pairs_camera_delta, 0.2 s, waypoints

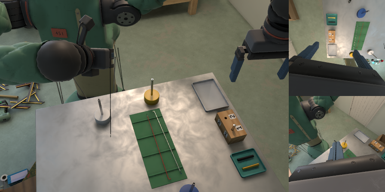R -100 -114 719, 36 -20 91, 93 10 -35, 1. L 275 -52 620, 0 62 78, -100 6 -4, 110. Camera 1657, 0 -62 -78

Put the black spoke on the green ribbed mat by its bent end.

R: position x=+10 y=+19 z=+23 rotation rx=-8.5 ry=-4.1 rz=-1.8 grip=-1 | L: position x=+0 y=+0 z=+0 rotation rx=-0.1 ry=+0.1 rz=+0.0
